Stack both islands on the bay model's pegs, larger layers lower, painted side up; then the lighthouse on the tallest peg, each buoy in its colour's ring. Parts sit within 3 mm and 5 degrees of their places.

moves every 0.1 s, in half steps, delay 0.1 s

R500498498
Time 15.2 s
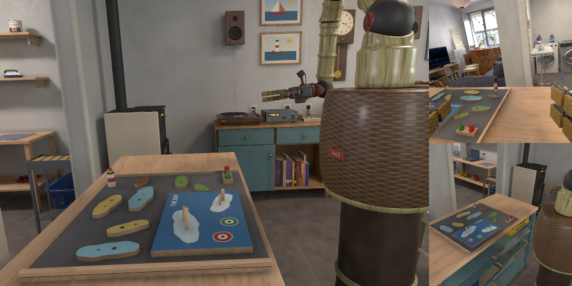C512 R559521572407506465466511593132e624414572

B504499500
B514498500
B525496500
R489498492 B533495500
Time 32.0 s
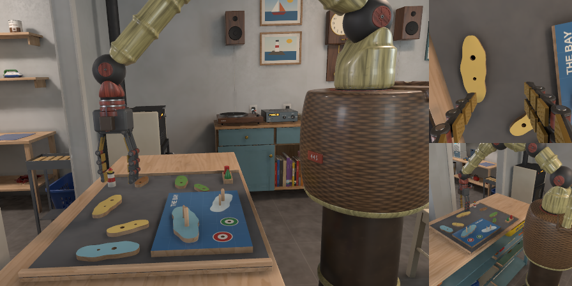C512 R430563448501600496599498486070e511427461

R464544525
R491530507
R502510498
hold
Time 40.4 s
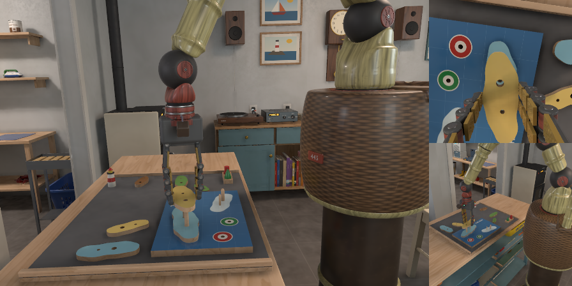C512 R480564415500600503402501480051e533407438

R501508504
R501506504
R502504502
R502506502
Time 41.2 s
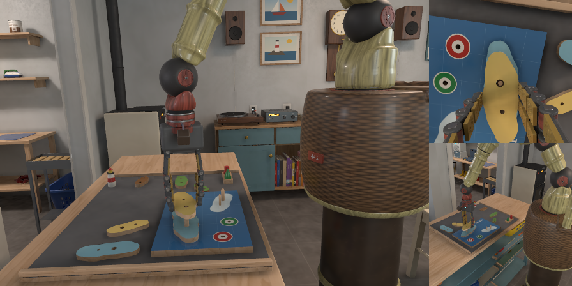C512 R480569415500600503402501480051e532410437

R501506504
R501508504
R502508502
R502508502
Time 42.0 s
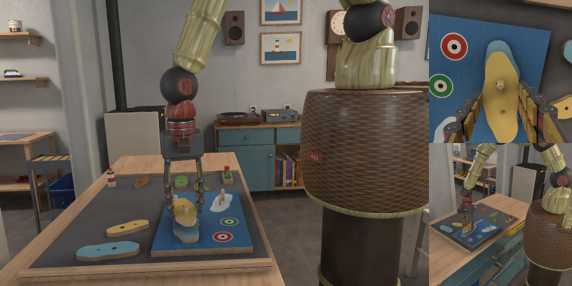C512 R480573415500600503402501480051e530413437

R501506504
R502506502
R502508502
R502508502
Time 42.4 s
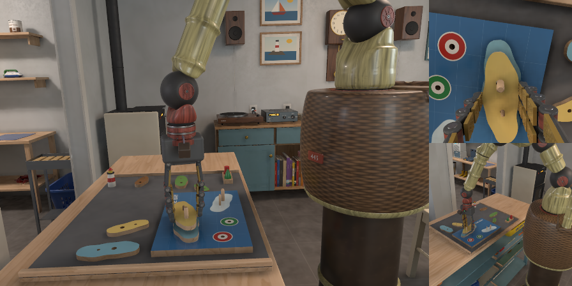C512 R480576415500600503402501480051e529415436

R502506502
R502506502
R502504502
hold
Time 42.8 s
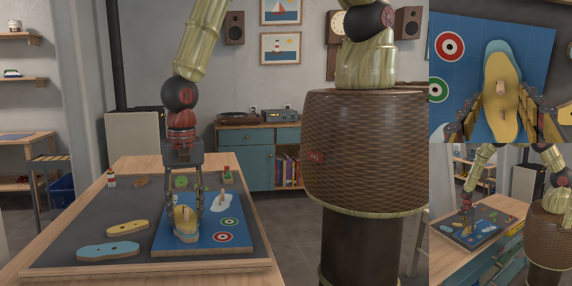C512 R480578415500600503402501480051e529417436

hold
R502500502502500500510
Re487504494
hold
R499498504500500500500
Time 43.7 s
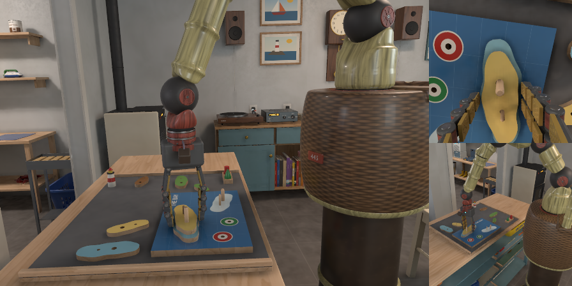C512 R480578416500600504402501480061e528417436

R498462528
R491466569498502500500
R486480605498506500500
R482488621498506500500
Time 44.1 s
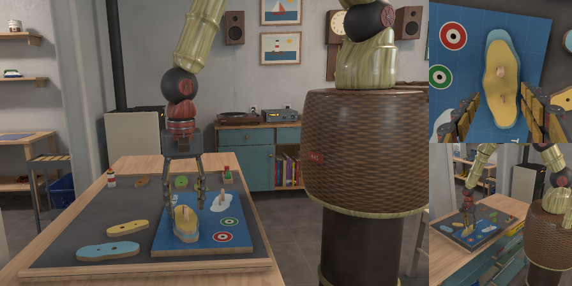C512 R479572422500600503402500481061e529412441

R482494621500506500500
R484498621500506500500
R484500619500506500500
R484500619500506500500
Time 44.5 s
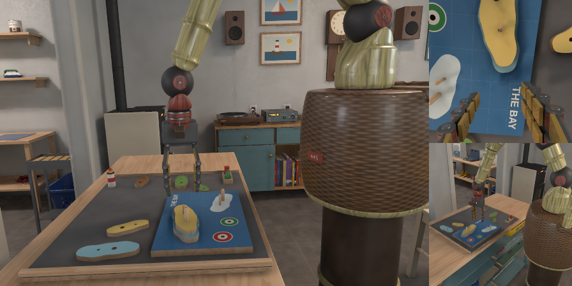C512 R475571448500600501401500485061e526410457

R484500621500506500500
R484500621500506500500
R484500619502506500500
R485500615502504500500
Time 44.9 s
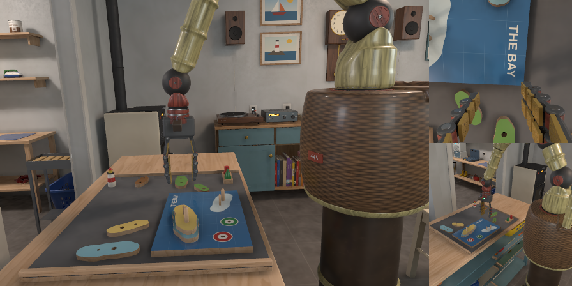C512 R472572474500600500401500490061e523410474

R487498597502504500500
R491496569
R495496540502502500500
R500498514
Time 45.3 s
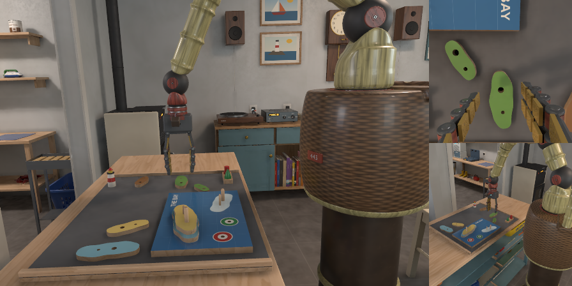C512 R469572495501600500400501493061e522412487

hold
hold
hold
hold
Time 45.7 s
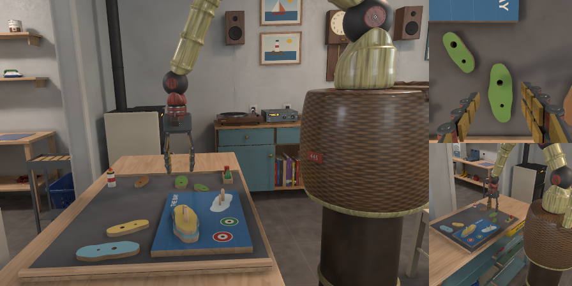C512 R469573497501600500400501493061e522413488

hold
R504496497
hold
hold
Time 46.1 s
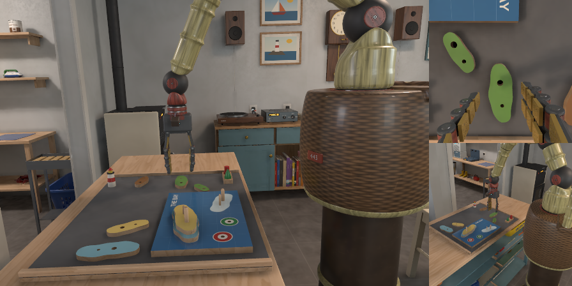C512 R469573496501600500400501493061e522413488

R502496498
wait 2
R502504500
R502516500
R504530499
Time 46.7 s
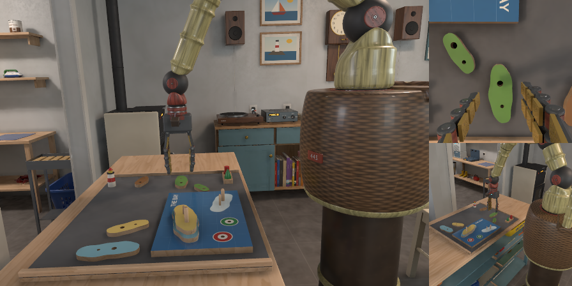C512 R469573496501600500400501493061e522413488

R502538498
R502534498
R502524500
R504514501
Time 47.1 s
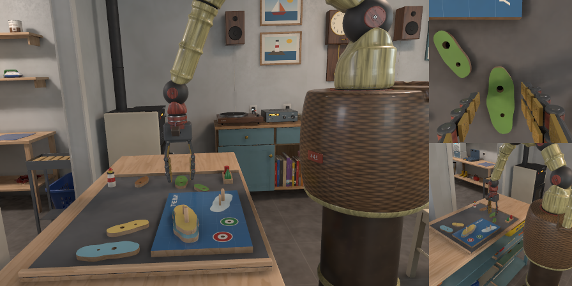C512 R469580496501600500400501493061e519419488

R504508499
R502502498
hold
hold
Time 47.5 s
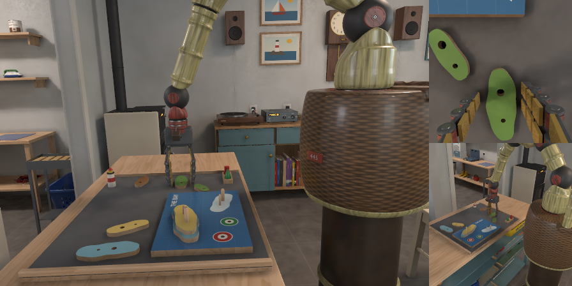C512 R469584496501600500400501493061e518421488

hold
R502496498500500500471
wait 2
R504496501
hold
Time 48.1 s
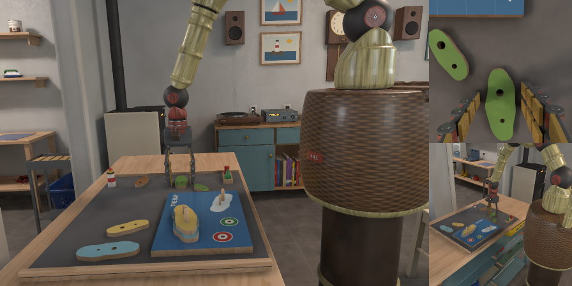C512 R469584496501600500400501493060e518421488

hold
hold
hold
hold
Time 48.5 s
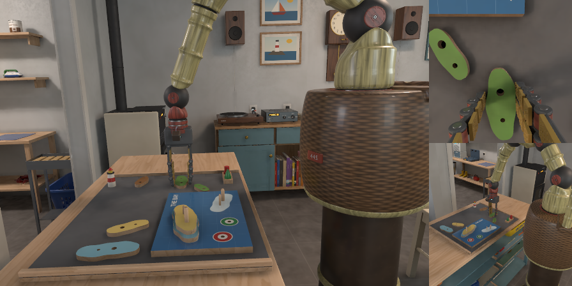C512 R469584496501600500400501493043e518421489

hold
R502494498
R502488498
R502474498
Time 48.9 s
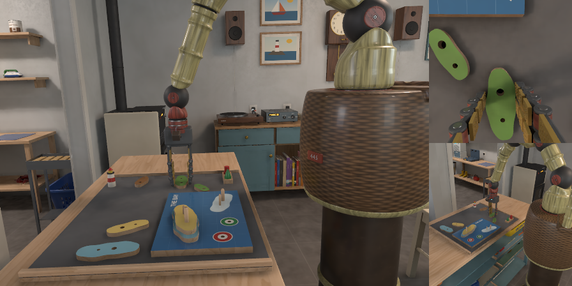C512 R469583496501600500400501493043e518421489

R503458496
R504440484500498500500
R509424461
R513424433500496500500
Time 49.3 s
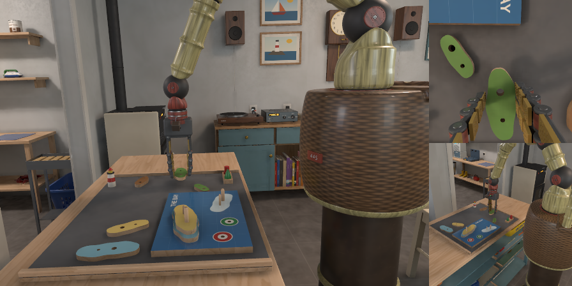C512 R469574494500600500400500492043e521415487

R517440405500496500500
R519462390500496498500
R519480386498496498500
R519490386498494500500
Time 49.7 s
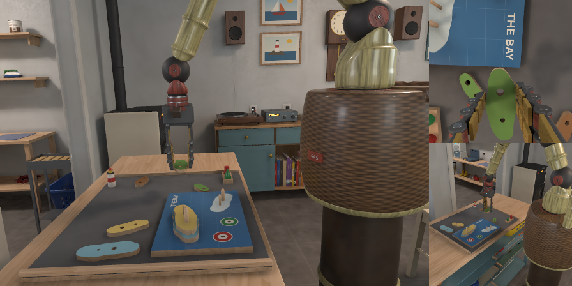C512 R472563474500600501401501490043e527404475

R519496386498494500500
R520496384498496500500
R522496384498496500500
R522496384498496500500
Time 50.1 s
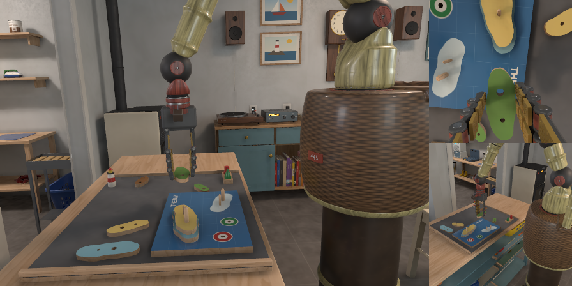C512 R475562449501600501401501486043e529403460

R520498384498496500500
R517500385498496500500
R517504391498496500500
R516506409498496500500
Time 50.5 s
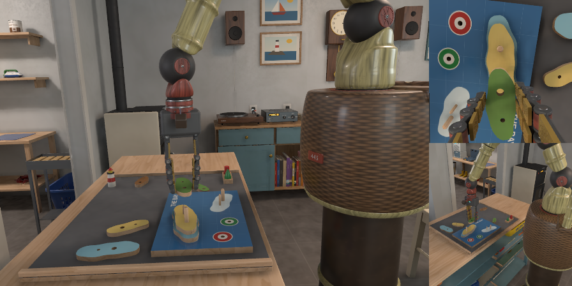C512 R479563424501600502401501483043e532404445

R511506437
R507504467
hold
R500498502
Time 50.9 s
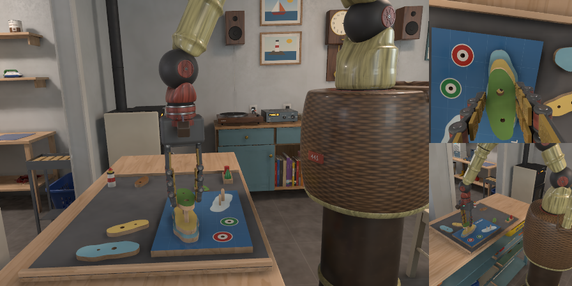C512 R481564411501600502402501481043e533407437

hold
hold
hold
hold
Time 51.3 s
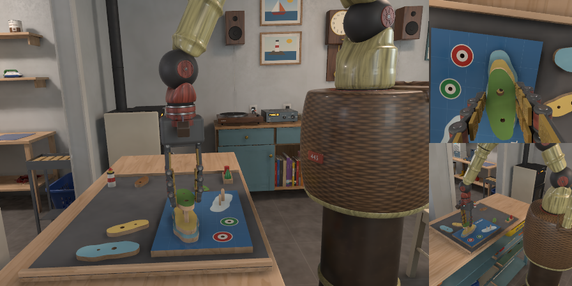C512 R481565412501600501402501481043e533407437

hold
R499496506
hold
hold
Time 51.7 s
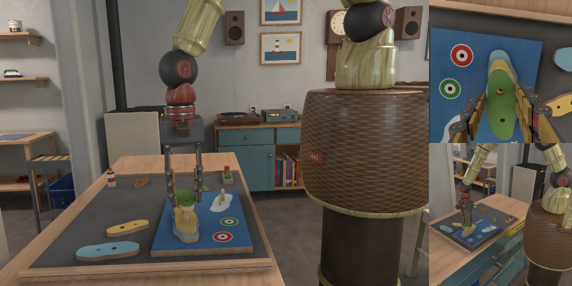C512 R480565412501600501402501481043e533407437

hold
hold
R500500502
R499504504
R501506504
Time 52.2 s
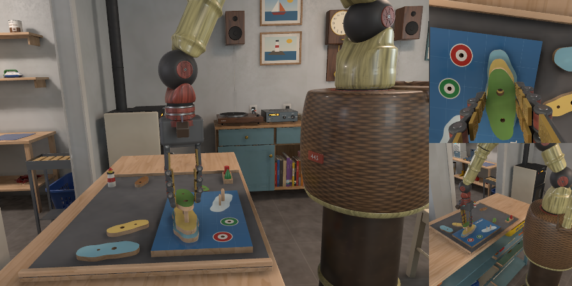C512 R480565412501600501402501481043e533407437

R501506504
R502506502
R502508502
R502508502
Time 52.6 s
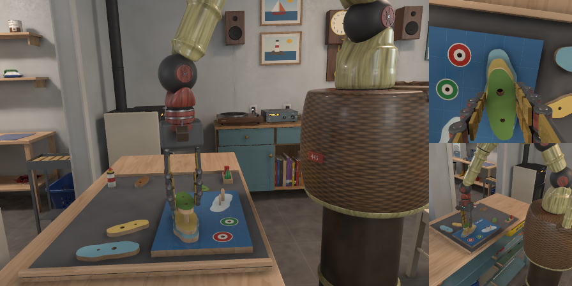C512 R480567412501600501402501481043e532409437

R501506504
R501506504
R502506502
R502508502
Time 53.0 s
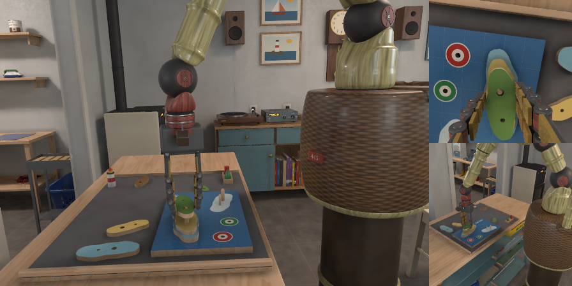C512 R480569412501600501402501481043e531410436

R502508502
R502508502
R502506502
R502506502
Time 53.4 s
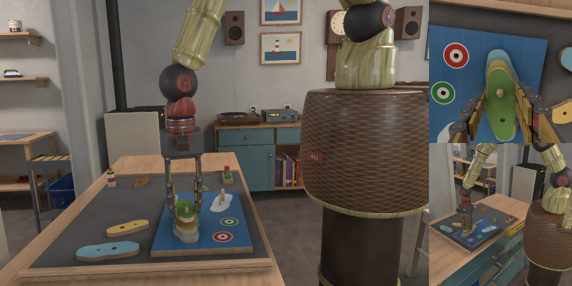C512 R480572412501600501402501481043e530412436

R502506502
R502506502
R501506504
R501506504
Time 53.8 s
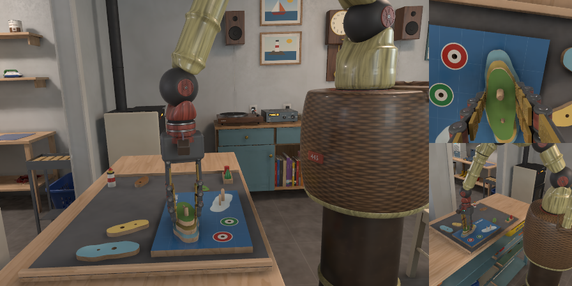C512 R480574412501600501402501481043e530414435

R502506502
R502502502
hold
hold
R502498502500500500510
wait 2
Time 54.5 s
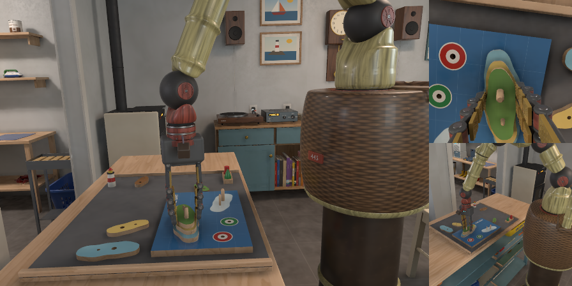C512 R480575412501600501402501481043e529415435

hold
hold
hold
R501488504
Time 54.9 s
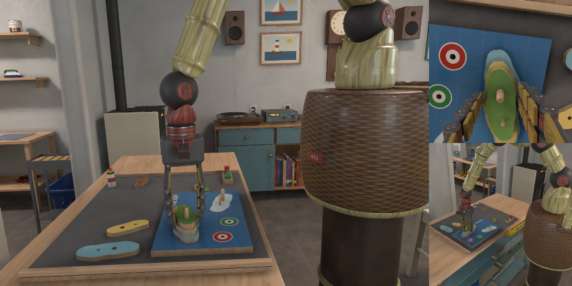C512 R480575412501600501402501481053e529415435

R501472506
R491458521498502500500
R473454553498504500500
R457460583498506500500
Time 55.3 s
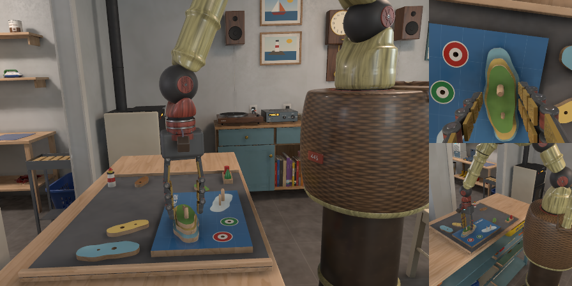C512 R480571414501600501402501482053e530412437

R450474602500510500500
R447486606500510500500
R446492604500510500500
R446494604500512500500
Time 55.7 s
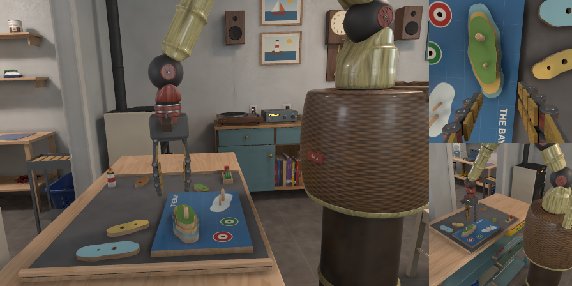C512 R470565433501600499401501488053e527409450

R447496606500512502500
R449498606500512502500
R447496606500512502500
R446496604500512500500
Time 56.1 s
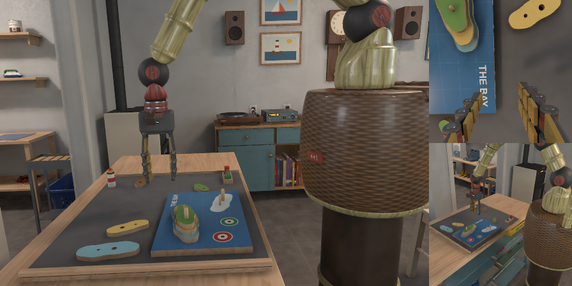C512 R458565456501600498400501497053e521411465

R448498604500512500500
R448496604500512502500
R448496602500512502500
R448494600500510502500
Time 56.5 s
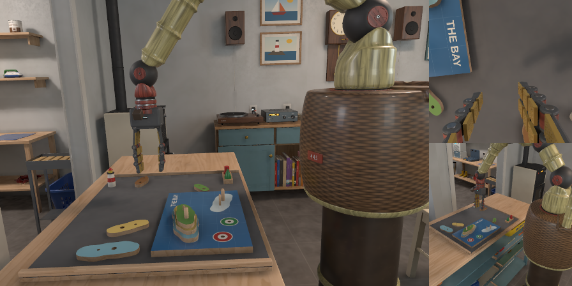C512 R446565479501600497400501506053e516416478

R451496596500510502500
R459496583502508502500
R472496561502504500500
R485494534502502500500
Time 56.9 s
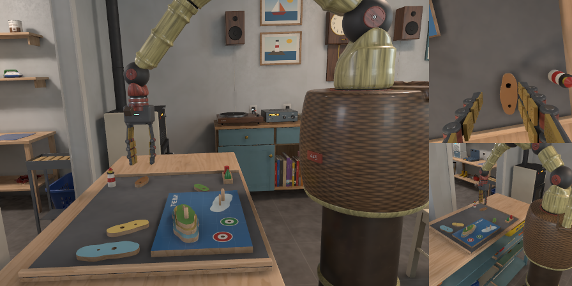C512 R436565500500600496401501513053e513424490

R496496512
hold
hold
hold
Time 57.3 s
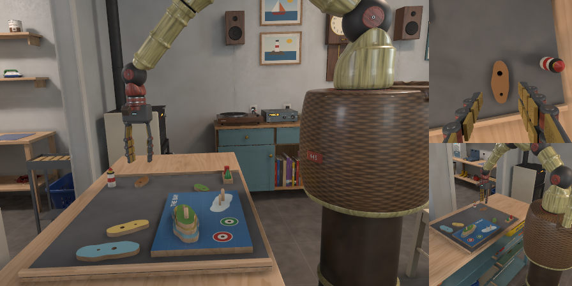C512 R433565505500600496401501514053e512425493

R502496500
hold
R502496498
R504496497
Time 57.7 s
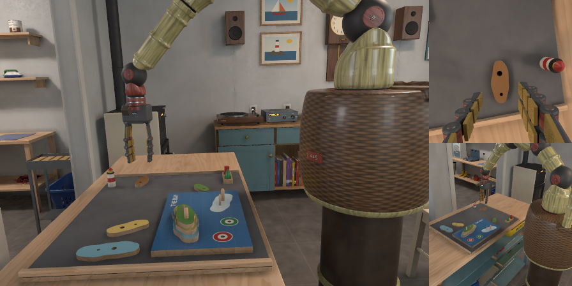C512 R433565505500600497401501514053e512426493

hold
hold
hold
R502510498
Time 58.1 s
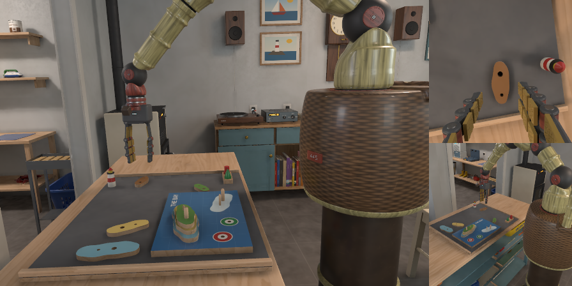C512 R434565504500600497401501514053e512425492

R502528498
R504552497
R503566496
R502562498
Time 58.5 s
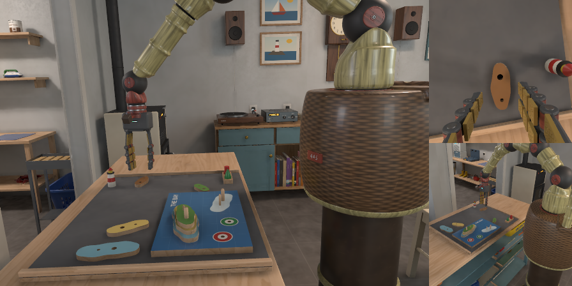C512 R434574504501600497401501514053e510430493

R502546498
R502524500
R504512499
hold
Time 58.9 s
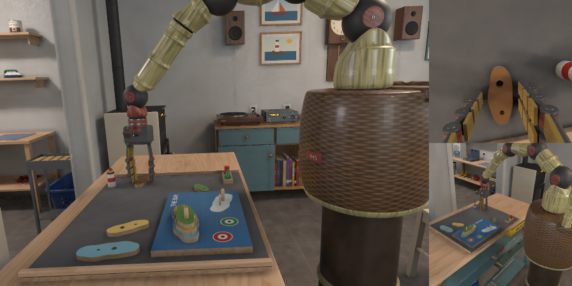C512 R433583504501600497401501514053e508439493

R504498499
hold
hold
R502496500500500500472
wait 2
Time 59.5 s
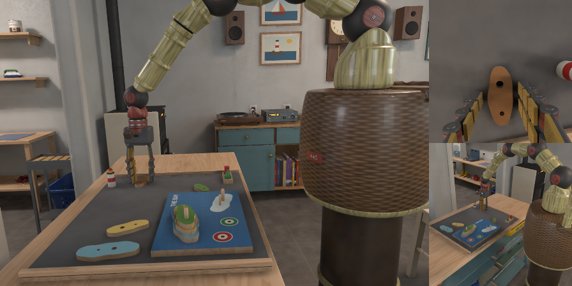C512 R434584504500600497401501514053e508440493

R504496499
hold
hold
hold
